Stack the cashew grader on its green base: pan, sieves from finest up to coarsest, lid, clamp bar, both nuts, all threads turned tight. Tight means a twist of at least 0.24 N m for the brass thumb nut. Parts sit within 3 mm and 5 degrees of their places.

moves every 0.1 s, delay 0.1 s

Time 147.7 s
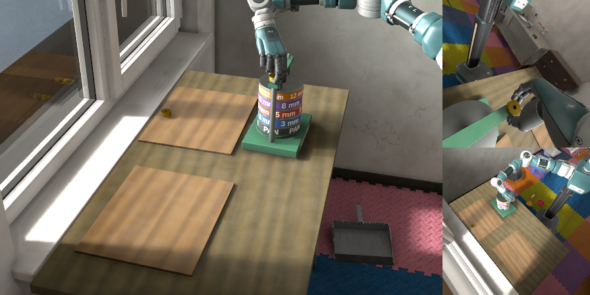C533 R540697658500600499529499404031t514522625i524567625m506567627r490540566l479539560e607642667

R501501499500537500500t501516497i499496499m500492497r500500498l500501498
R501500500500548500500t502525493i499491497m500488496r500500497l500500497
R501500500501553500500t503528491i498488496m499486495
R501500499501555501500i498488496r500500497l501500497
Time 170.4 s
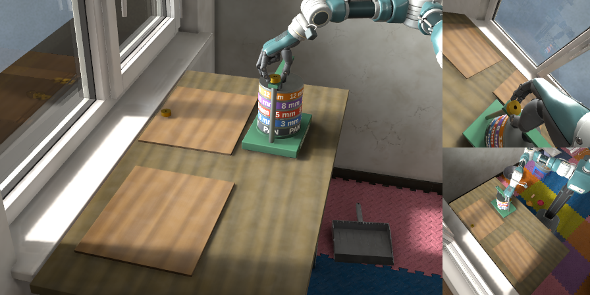C533 R540698658500600500400500505026t510525624i524565625m507567625r490543556l478542551e645655676

R501500499500502500500
R501500499500509500500
R500499500500516500500t513527491
R500499500500514500500
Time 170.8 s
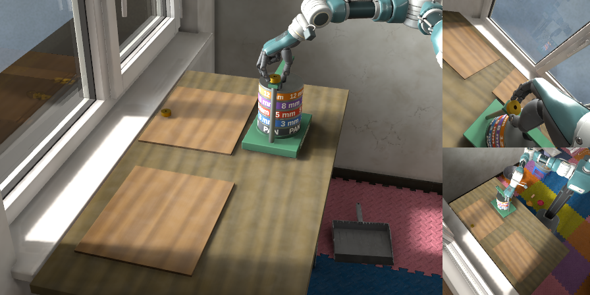C533 R540698658500600500401500513026t511525624i524565625m507567625r490543556l478542551e644655676

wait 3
Rt507516496i498493498m499492497
Rt501501500i500499500m500499500
Rt500499500i500501500m500501500
R501499500501501501500t500499500i500502500m500502500
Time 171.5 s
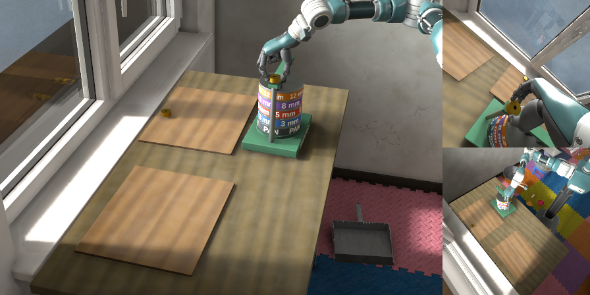C533 R540698658500600500402500521029t512523624i525566625m507567626r490543556l478542551e643654676

Rt501499500i500502500m500502500
R502498499500500500500t501499500i500502500m500503500
R501496499t502494500i500507500m500507500r500498502l500499501
R501492499t502490500i499513500m500512500r500498506l500499503
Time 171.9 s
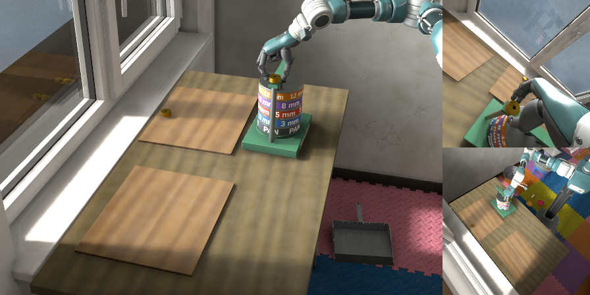C533 R540697658500600500402500522034t512521624i525569625m507571626r490543556l478542551e644654676

R501484499t502489500i499514500m500513500r500500505l500499503
R501477498r500500503l501499506
R501479498500500499500r500500502
R501486499r500500502l501499504
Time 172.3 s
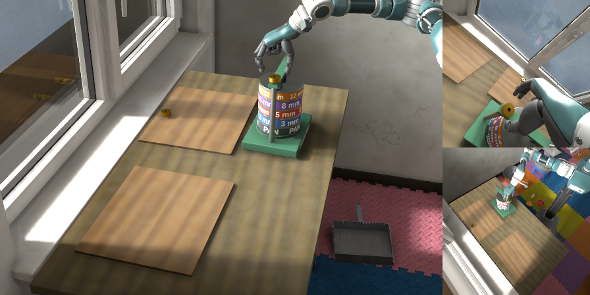C533 R540690658500600500402500522059t515510624i524583625m507584626r490541562l478540556e643654676

R501493499i500501500r500500502
Rr500500502
Rr500500502
hold
Rr500499501
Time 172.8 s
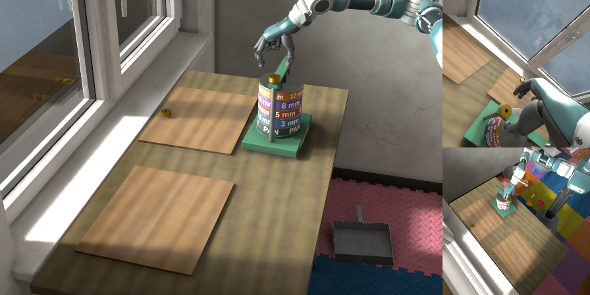C533 R540688658501600500402501522061t515509624i524584625m507585626r490541565l479539559e642653676

Rr500499501
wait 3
B500499500
B501495501
B503489502
B505483503
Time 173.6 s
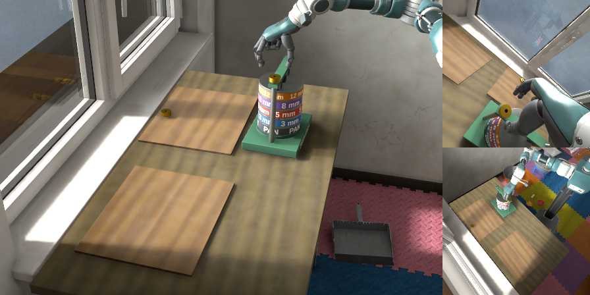C533 R539688658501600500402501521061t515509624i524584625m507585626r490540566l479539559e642653677

B507477504
B509472505
B510467506
B511463507
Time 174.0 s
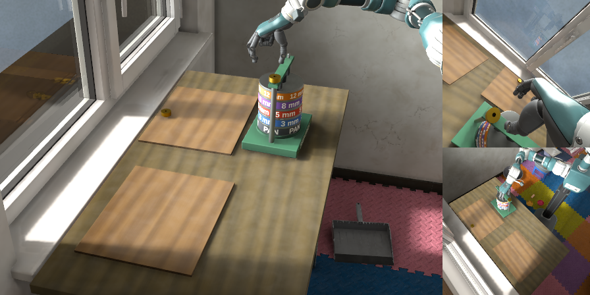C533 R534688667501600500402501520061t515509624i524584625m507585626r490540566l479539559e637653685

B512460508
B513457508
B514454508
B514452508
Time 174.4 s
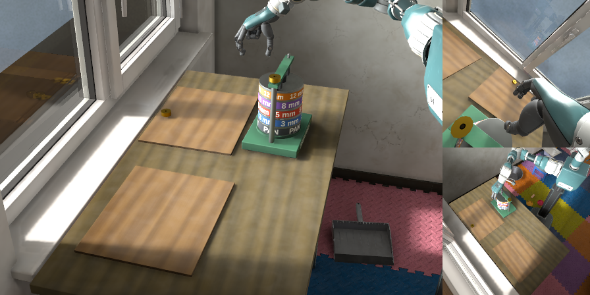C533 R525687680501600500402501518061t515509624i524584625m507585626r490540566l479539559e628653700

B515451509
B515451509
B515452509
R501500498 B514453508
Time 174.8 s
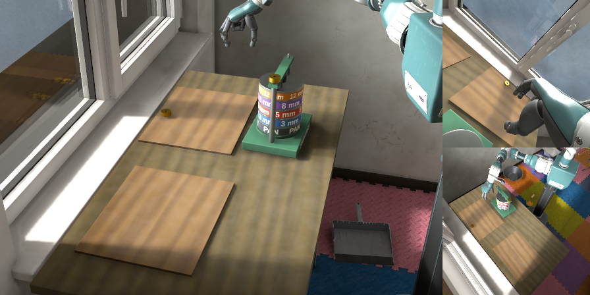C533 R514688697501600500401501515061t515509624i524584625m507585626r490540566l479539559e616653719

B513455508
B513457508
B512460508
B511464507
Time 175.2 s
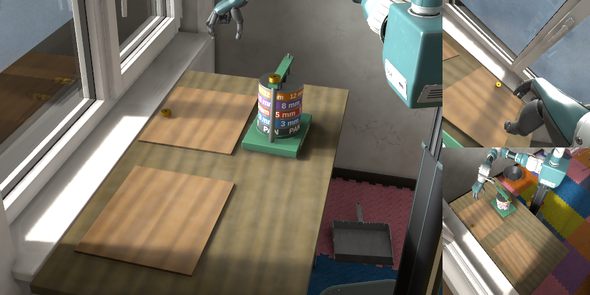C533 R504688711501600500401501513061t515509624i524584625m507585626r490540566l479539559e605653736

B509469506
B508474504
B506479503
B504484503
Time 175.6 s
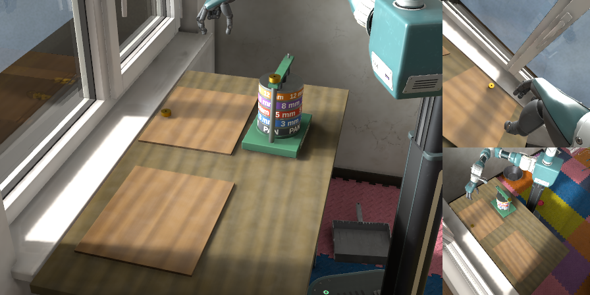C533 R496688721501600500401501512061t515509624i524584625m507585626r490540566l479539559e597653749

B503490502
hold
hold
hold
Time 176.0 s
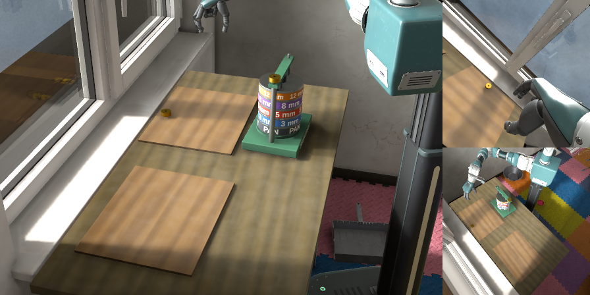C533 R494688724501600500401501511061t515509624i524584625m507585626r490540566l479539559e594653753

hold
hold
R497506498
R491512495
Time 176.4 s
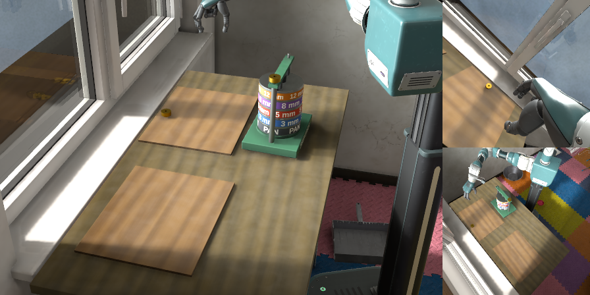C533 R494688723501600500401501511061t515509624i524584625m507585626r490540566l479539559e594653753

R483523493500499500500
R476532491500498500500
R471540489
R469543488500498501500
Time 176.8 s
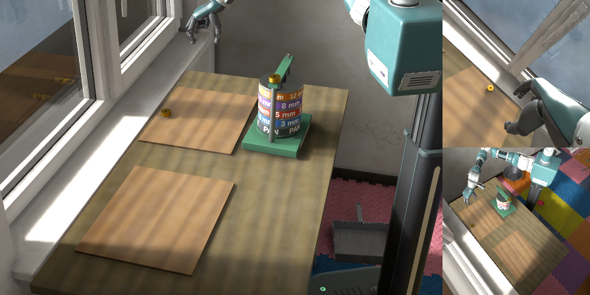C533 R486698721501600500400501509061t515509624i524584625m507585626r490540566l479539559e588651752

R469544489501498501500
R470544489500498501500
R471544489500498501500
R471545489500498501500e461500480
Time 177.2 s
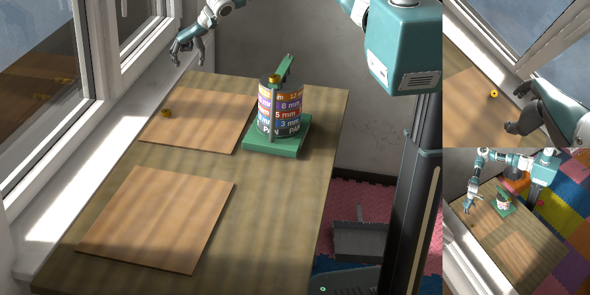C533 R473716716501600500400501507061t515509624i524584625m507585626r490540566l479539559e573649747

R471545489500498501500
R471544489
R474543489500499501500
R476539490500498501500
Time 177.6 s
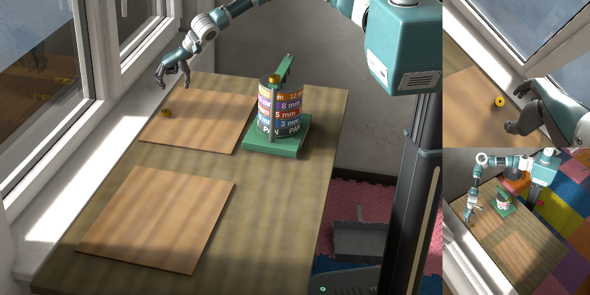C533 R461735712501600500400501504061t515509624i524584625m507585626r490540566l479539559e557651738

R482529493
R489518495
R496508497
hold
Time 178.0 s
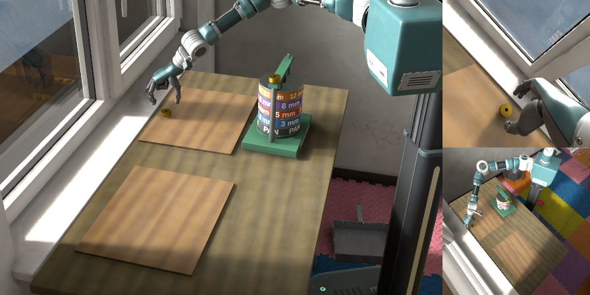C533 R454746709501600499400501503061t515509624i524584625m507585626r490540566l479539559e548657730

hold
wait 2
R501504499t500503500i500497500m499497500
R501509499t500505500i500495500m499495500
R501516499t500505500i500495500m500495500e495505494
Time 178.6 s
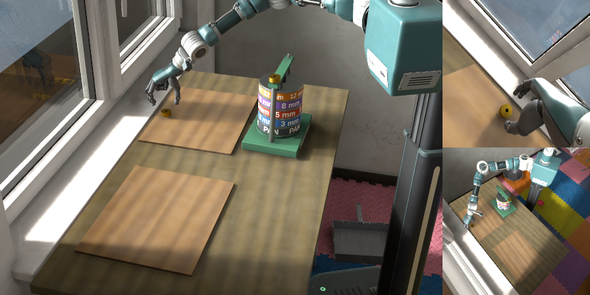C533 R454747709500600500400500503060t515509624i524584625m507584626r490540566l479539559e547658729

R501520499500500501500t500505500i500495500m500495500e494508493
R501519499t500504500i500495500m500495500e494509493
R501513499t500504500i500495500m500495500
R501506500t500504500i500495500m500495500
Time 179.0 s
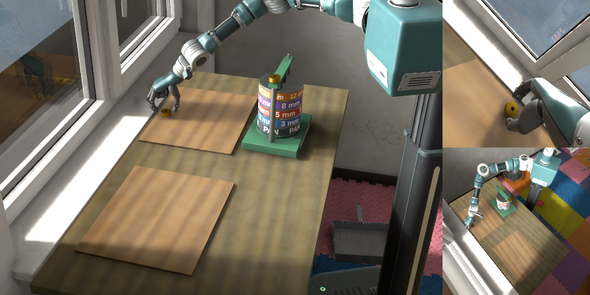C533 R454754709500600499400500503047t515515624i524577625m506577626r490540566l479539559e545661726

Rt500504500i500495500m500494500
R501500499t500504500i500495500m500494500
Rt500504500i500495500m500494500
Rt500504500i500495500m500494500
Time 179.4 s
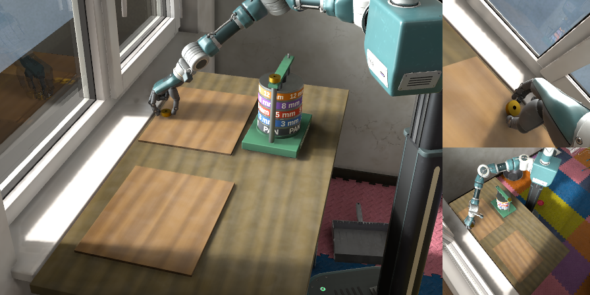C533 R454756709500600499400500503035t515520624i524571625m506570626r490540566l479539559e545661726

Rt500505500i500495500m500494500
Rt500499500i500495500m500500499
Rt501509498i499497499m500496498r500500499
Rt501518496i499494498m500493497r500500497l500500498
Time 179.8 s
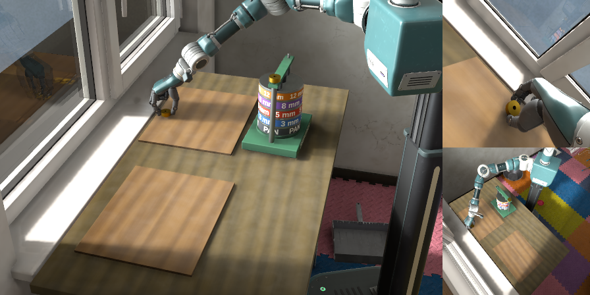C533 R453756709500600499400500503030t515521625i524566626m506566626r490540566l479539559e544661726

Rt502525493i498492497m500490496
Rt502522494i499490497r500500497l501500497
Rt502522494i499489497m499488496r500500497
R501499499r500500497l501501498
